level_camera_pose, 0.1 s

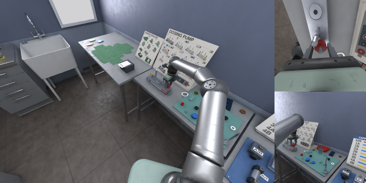R 260 651 666, 0 100 0, 82 0 58, 48. Base. Camera 729, 0 74 67, 100 0 0
R565663416500600500582500558048 B500500500

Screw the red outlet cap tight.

R565663416500600500550500587048
